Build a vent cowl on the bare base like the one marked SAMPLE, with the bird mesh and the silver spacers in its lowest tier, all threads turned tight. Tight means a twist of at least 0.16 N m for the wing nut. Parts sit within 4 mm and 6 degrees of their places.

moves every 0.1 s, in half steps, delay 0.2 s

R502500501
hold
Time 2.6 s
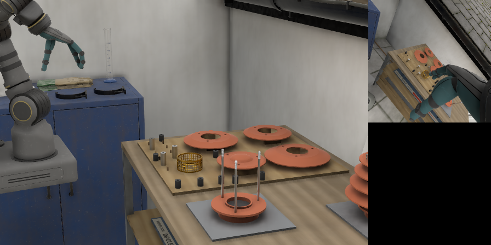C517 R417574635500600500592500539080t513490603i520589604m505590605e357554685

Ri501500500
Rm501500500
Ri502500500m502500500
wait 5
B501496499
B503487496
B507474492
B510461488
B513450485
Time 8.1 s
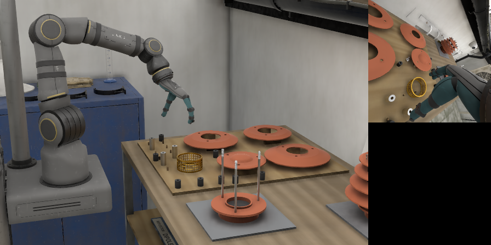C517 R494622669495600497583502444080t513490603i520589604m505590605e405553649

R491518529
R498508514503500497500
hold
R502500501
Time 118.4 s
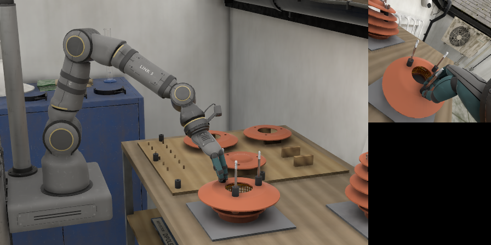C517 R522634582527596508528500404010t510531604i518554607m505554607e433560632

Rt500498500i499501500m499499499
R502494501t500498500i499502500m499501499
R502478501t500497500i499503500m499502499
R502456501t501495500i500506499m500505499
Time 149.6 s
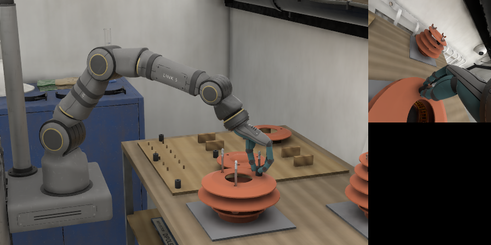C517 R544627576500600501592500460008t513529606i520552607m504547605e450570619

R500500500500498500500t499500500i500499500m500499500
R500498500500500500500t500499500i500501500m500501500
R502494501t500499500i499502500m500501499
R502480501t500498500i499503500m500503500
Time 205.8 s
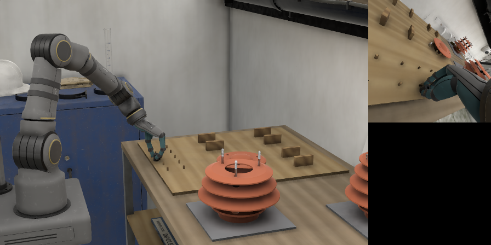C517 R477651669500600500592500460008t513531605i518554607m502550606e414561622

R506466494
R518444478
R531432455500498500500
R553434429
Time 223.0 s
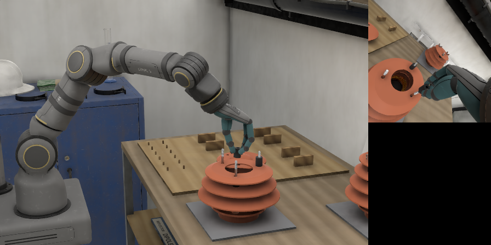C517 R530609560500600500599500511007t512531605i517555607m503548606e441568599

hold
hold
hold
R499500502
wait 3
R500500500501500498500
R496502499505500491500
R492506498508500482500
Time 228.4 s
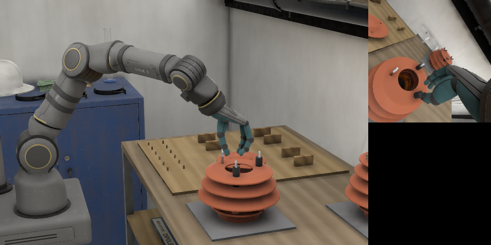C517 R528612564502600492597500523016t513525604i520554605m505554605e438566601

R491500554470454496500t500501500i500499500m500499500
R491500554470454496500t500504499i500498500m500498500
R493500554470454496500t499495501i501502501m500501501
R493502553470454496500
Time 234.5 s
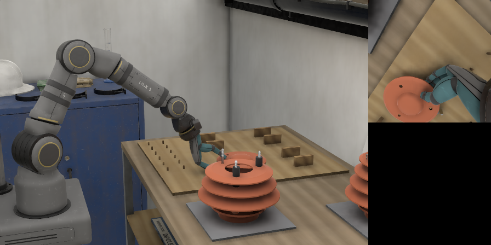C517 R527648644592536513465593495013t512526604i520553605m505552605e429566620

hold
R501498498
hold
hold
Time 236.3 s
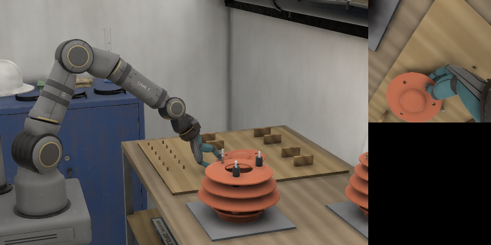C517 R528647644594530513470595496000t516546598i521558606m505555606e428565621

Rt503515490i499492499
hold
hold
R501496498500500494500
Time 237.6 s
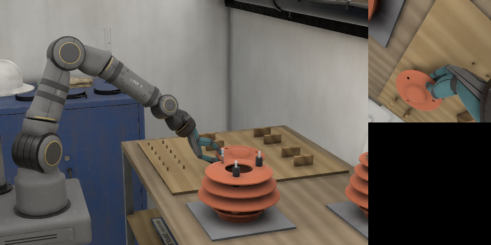C517 R527639645597517515483599497000t517549597i521558607m506558607e422564622

R449498639499488497500
R447498645498488499500
R444498646498488499500
R447498645498488499500
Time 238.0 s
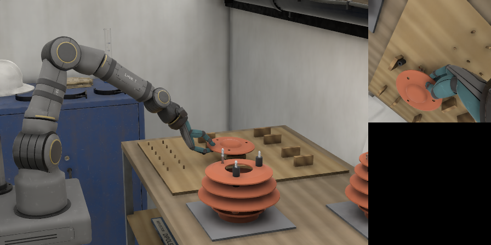C517 R521638663597516519484599496000t517549597i521558607m506558607e418566629

R450500633500490500500
R456500616501490498500
R468508584
R479512552
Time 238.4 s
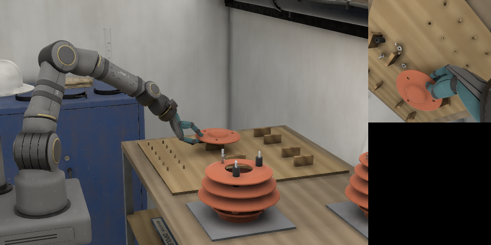C517 R513638686596516525485599494000t517549597i521558607m506558607e414570637

R490514524500498500500
R498508508500498500500
hold
hold
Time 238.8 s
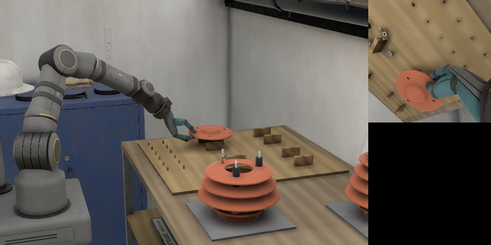C517 R508640697595516527486599494000t517549597i521558607m506558607e413574642

R501498498
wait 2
R503508499499500496500
R503516499496502492500
R503524499497502491500
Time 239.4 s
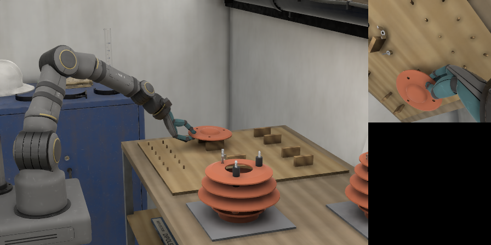C517 R508640697595516528485599493000t517549597i521558607m506558607e413574642

R503526499
R503518497499500496500
hold
R501504498
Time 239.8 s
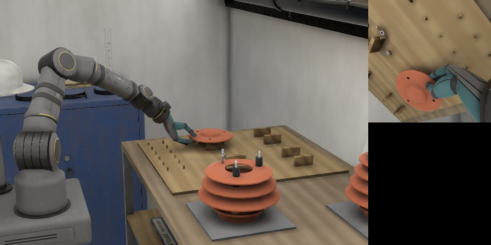C517 R508643698595513527489599492000t517549597i521558607m506558607e412576645

hold
hold
hold
Rt498491505i500499500m500499500
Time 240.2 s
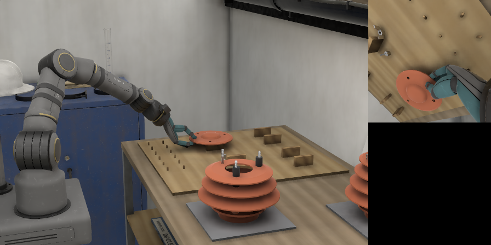C517 R508645697595512527490599491000t517549597i521558607m506558607e411577646

Rt498485504i500499500m500499500
Rt499485504i500499500m500499500
Rt499487502i500501500m500501500
Rt498485502
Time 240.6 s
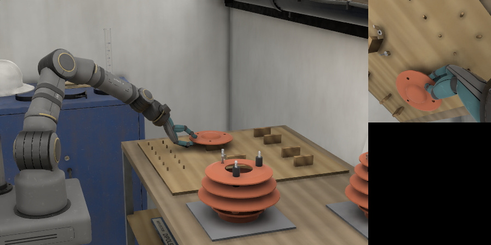C517 R508645698595512527490599492005t515540600i521558607m506557607e411577646

Rt498491501
Ri500499500m500499500
Rt500499500i500499500m500499500
hold
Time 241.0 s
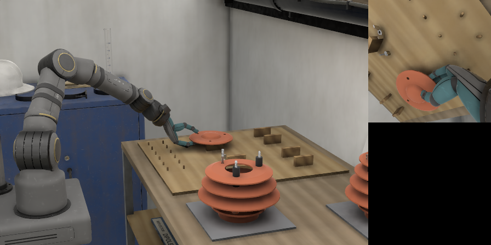C517 R508645698595512527490599492020t514526602i521559607m506559607e411577646

hold
R501500498499500504500
R501500498499502510500
R501500496498502514500
R501498496499502516500
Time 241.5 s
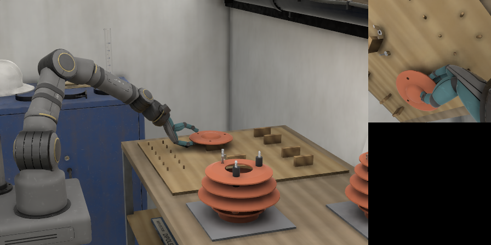C517 R508645698595512527490599491020t514525602i521559607m506558607e411577646

R501498498498500518500
R501498498498500518500
R499500497498500520500
R499498497498500518500
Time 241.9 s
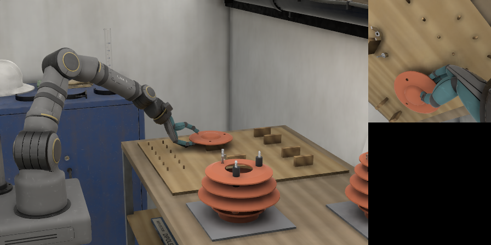C517 R508645697594520526482598491020t514525602i521559607m506558607e415576644

R499498497500500519500
R499498497498500518500
R497498497499500516500
R491498495499500515500
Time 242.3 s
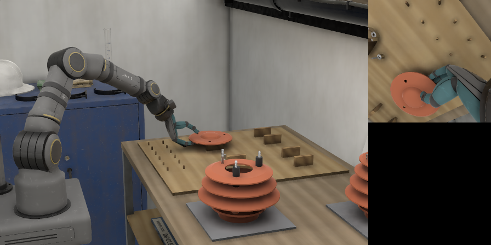C517 R508645697592530526472596490020t514525602i521559607m506558607e419575641

R472500489
R454498481e471478484
R448484479
R456466481t499499501
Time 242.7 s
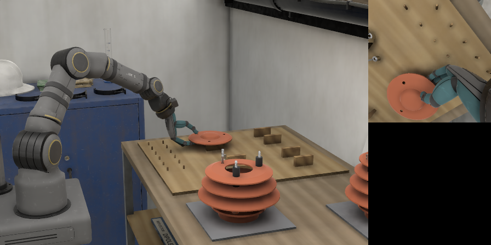C517 R507646697589537526465593489020t514525602i521559607m506558607e422574640

R470456488t499498501
R482458492t499496502
R491470495t499496501
Rt499496501
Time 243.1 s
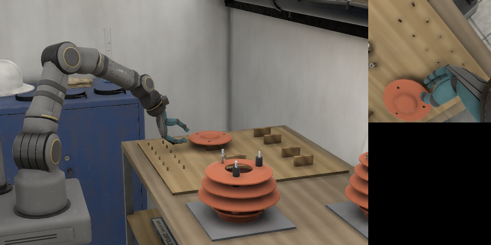C517 R499642694589537526464593490021t513524603i521558607m506558607e416569636

hold
hold
hold
R501488496500502500500t501500500i499500498m500501498
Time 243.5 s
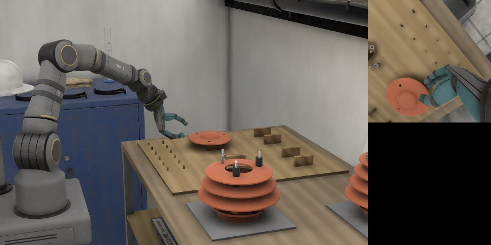C517 R498638694589538526464593489025t512520604i521558607m506558607e415568634

R504480495501506503500t501497500i499503498m500504498
R508478490507514504500
R514484483515522507500t500498500
R520492477520532509500
R524496472524538510500
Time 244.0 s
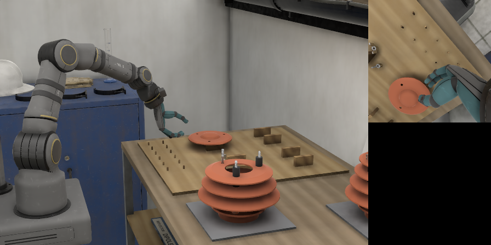C517 R498636693589538524463592491030t513518604i520560605m506561605e415568633

R526498471526542511500
R528500467528544511500
R528500467528544511500
R528500467527544513500
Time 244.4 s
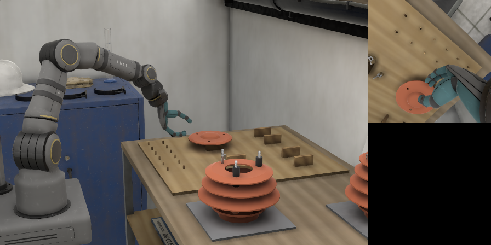C517 R501635689591540512459591509032t513517604i520561605m506562605e417567632

R529498468527544513500
R529498469527544513500
R529498468528544511500
R529498468528544511500
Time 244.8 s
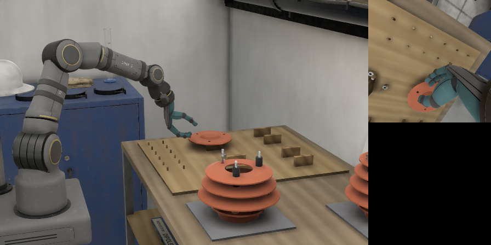C517 R505636684589546497458585532032t513517604i520561605m506562605e419567632

R529498468528544511500
R529498468527544513500
R530498466527544513500e513502500
R530498466527544513500
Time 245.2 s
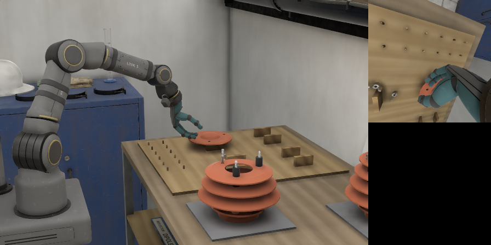C517 R509636679584552483463576554032t513517604i520561605m506562605e421567631

R530498466528546511500
R529498468528546511500
R529498468528544511500
R530498466528544511500
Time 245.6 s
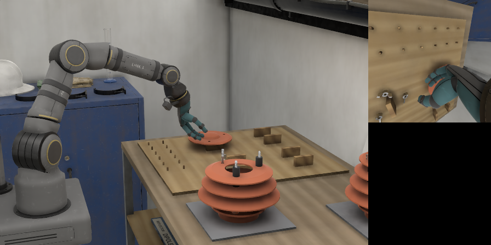C517 R514636673574561473474564572032t513517604i520561605m506562605e423568631

R530498466528544511500
R531498464528544511500
R531498464528544511500
R531498464530544512500
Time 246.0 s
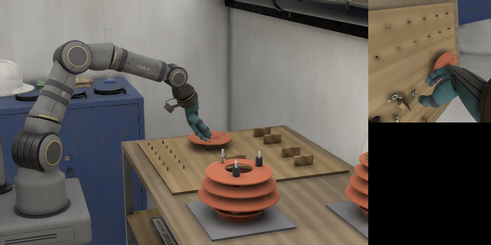C517 R518636668563570466489552585032t513517604i520561605m506562605e426568630

R531498464530544512500
R531498464527544513500
R531498464527544513500
R531498464527544513500
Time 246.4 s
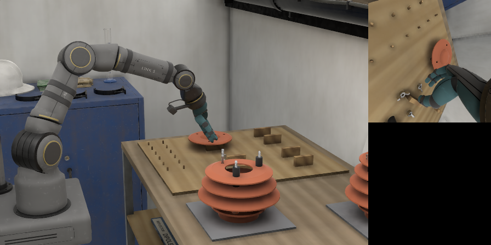C517 R522636663550579464508538592032t513517604i520561605m506562605e429569628

R531498464528544511500
R531498464528544511500e517508499
R531498464528544511500
R531498464528546511500
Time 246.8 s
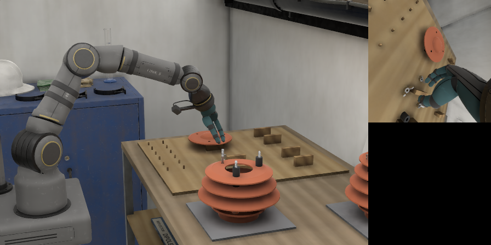C517 R526636657535587466528525593032t513517604i520561605m506562605e432570627

R529498463528546511500
R529498461528544511500
R529498461528544511500
R529500461527544513500
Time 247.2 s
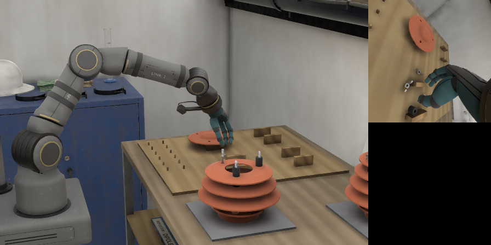C517 R530636652522593472549514586032t513517604i520561605m506562605e434571627

R529500461527544513500
R529500461528544511500
R529500463528544511500
R527502462526542511500
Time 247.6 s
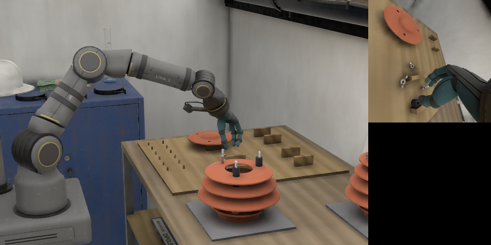C517 R534636647510598483567506574032t513517604i520561605m506562605e438572626

R523512468522536509500
R519522475518528508500
R512532483511518504500
R507536492
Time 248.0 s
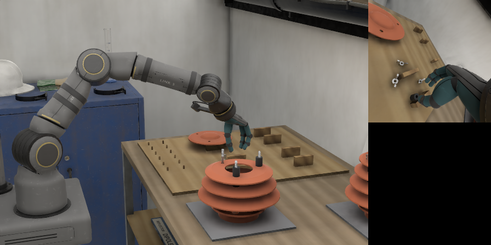C517 R538637642502600495582501557032t513517604i520561605m506562605e441574624

R503528497502504501500
hold
R501506498
hold
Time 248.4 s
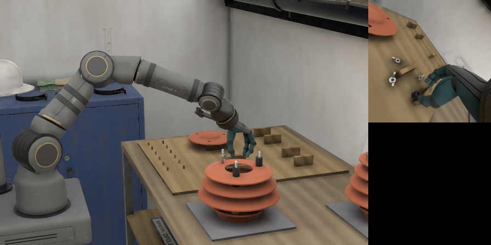C517 R540642640500600500586500551032t513517604i520561605m506562605e443575624

hold
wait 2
R500502500t500505500i500496500m500495500
R500506500
R500512500
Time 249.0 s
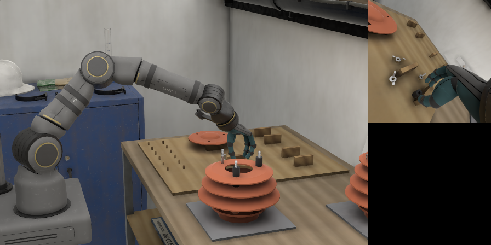C517 R540643640500600500586500550031t513517604i520561605m506562605e443575624

R501514498i499500500m500499500
R499516497t500507499i499497500m500497499
R498516499t500501500i499500500m500499500
R498516499t500506499i500497500m500497500
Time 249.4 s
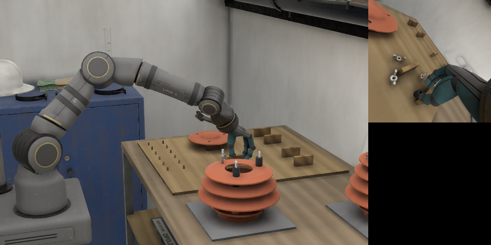C517 R540644640500600500586500550023t513522604i520558605m506557605e443575624

R500516500t500497501i501500501m500501501
R501516498
R501516498
R501516498
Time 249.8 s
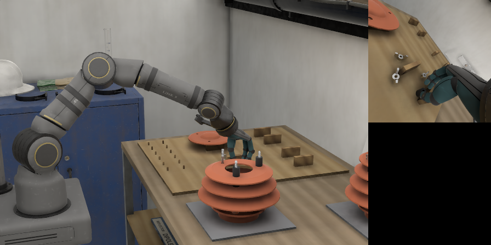C517 R539647640500600500586500550018t513525604i520556605m506555605e444576624

R500516500e502508507
R500514500
R500512500
R500508500
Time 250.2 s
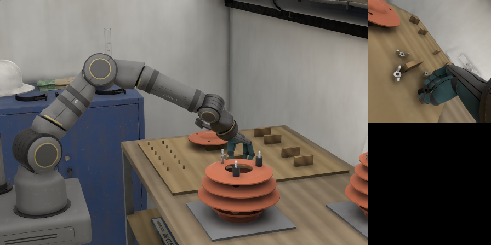C517 R539650640500600500586500550021t513522605i520557606m506556605e444576624

hold
hold
hold
Rt500504500i497498500m498497500
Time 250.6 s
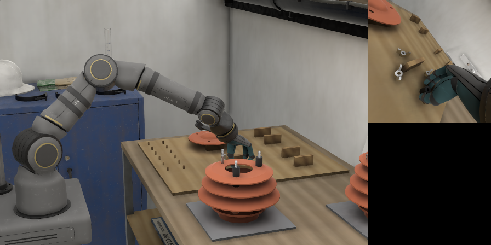C517 R539651640500600500586500550021t513522605i520557606m506556605e445577625

Rt500507500i498496500m498496501
Rt500507500m498496501
Rt500507500i500496500m499495500
Ri499496500m500494499
Rt501508498i499495499m500494498
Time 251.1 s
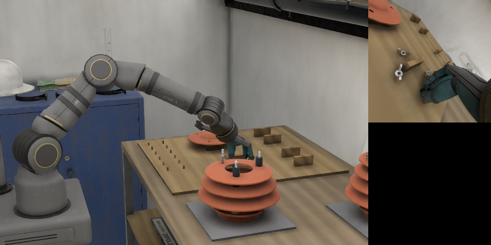C517 R539651640500600500586500550013t513527605i518554606m504554606e445577625

Rt500510497i499495499m500493498
Ri499494498
Rt499511497i500494499
Rt499512497
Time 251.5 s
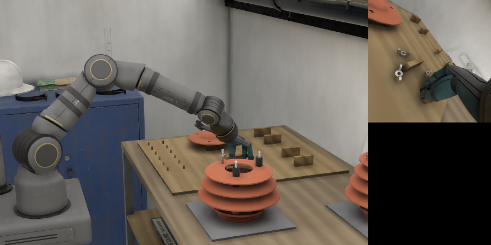C517 R539651640500600500586500550009t514530605i518551606m503552607e445577625

Rt498512496
hold
hold
R501482498
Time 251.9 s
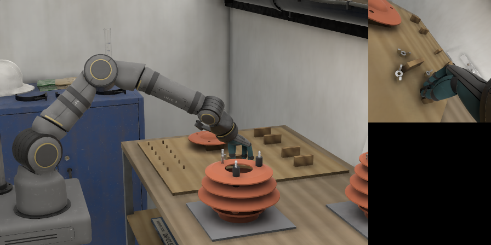C517 R539651640500600500586500550008t513530605i518551607m503552607e445577625

R500462500
R499438496
R496424486
R488424458
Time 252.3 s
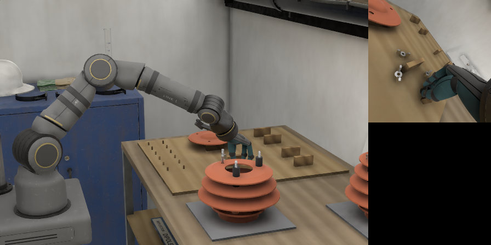C517 R539649640500600500586500550008t512531605i518551607m503552607e444577625

R480428426500502500500
R471430396500504500500
R466428378
R464426371500504500500
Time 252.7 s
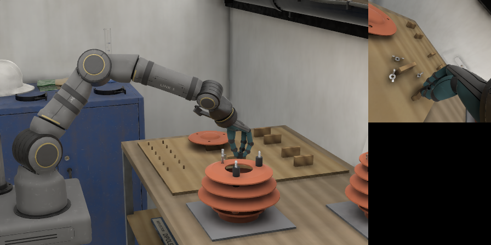C517 R538638636500600500586500550008t512531605i518551607m503552607e441573622

R464426366500504500500e467468453
R464426366499506502500
R464426366
R463424368499506502500
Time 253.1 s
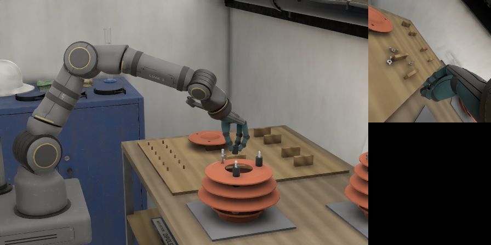C517 R533627617501600500587499548008t512531605i518551607m503552607e435566614

R465426369
R469434383500504500500
R473446401
R481470431
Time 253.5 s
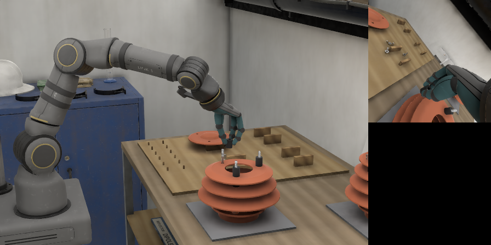C517 R527615596500600500589500546008t512531605i518551607m503552607e431563607

R489490456
hold
hold
hold
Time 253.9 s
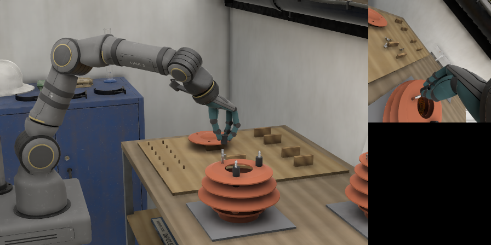C517 R523609583500600500589500545008t512531605i518551607m503552607e431563603

R501500498500502500500
hold
hold
hold
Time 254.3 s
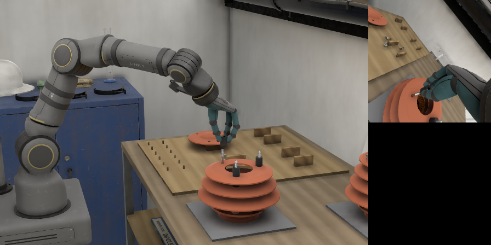C517 R523609582500600500590500545008t512531605i518551607m503552607e431563603

R500502500
R497504501501500496500
R495508503501500490500
R493512502502500486500
R494514500502500488500
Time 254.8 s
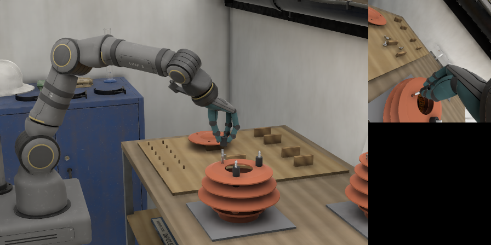C517 R523610582501600500590499544008t512531605i518551607m503552607e431563603

R496516499
R500516500
R502516501
R502514501
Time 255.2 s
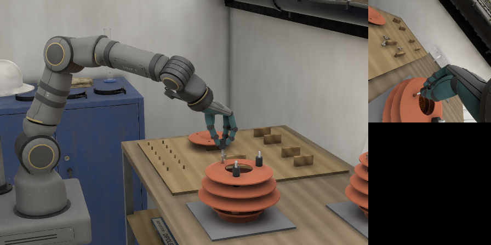C517 R522612582507600501589493544008t512531605i518551607m503552607e427561602

hold
hold
hold
hold
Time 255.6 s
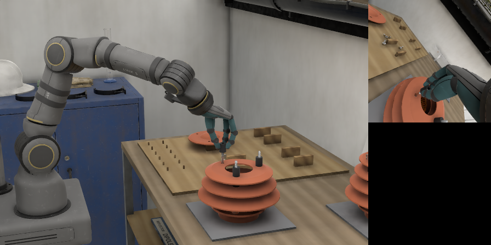C517 R522614582507600501589493544008t512531605i518551607m503552607e427561602

R501516498499500504500
R501532498499500508500
R503542499498500512500
R503542499498500512500
R503528499
